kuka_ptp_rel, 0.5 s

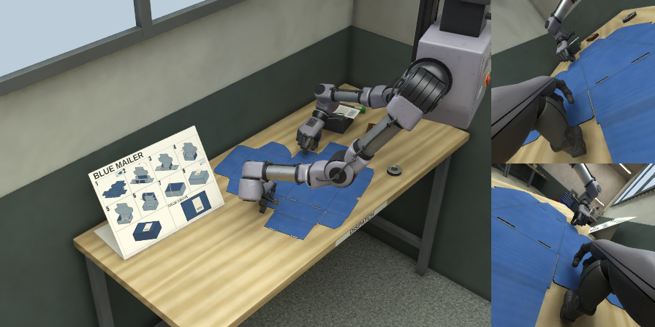R joints 27 7 52 59 -78 -95, 517 -175 6, 5 25 -97, 17 95 26, 29, tips 15 16 108, 24 76 110, 5 44 74, -11 40 66, -27 37 60. L joints 27 7 51 60 -78 -96, 518 180 5, 5 -25 -97, -17 95 -25, 28, tips 16 -17 108, 24 -76 109, 5 -44 75, -11 -40 67, -27 -37 59. Torso joints 595. Base. Camera -286 1792 1451, 39 -71 -58, -88 -48 -1

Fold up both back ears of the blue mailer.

R: PTP_REL {A1 -3.26, A2 0.80, A3 5.99, A4 6.50, A5 1.68, A6 3.72}
R: GRIP(29.0)
L: PTP_REL {A1 -3.85, A2 0.86, A3 7.18, A4 6.46, A5 1.61, A6 4.10}
L: GRIP(29.3)
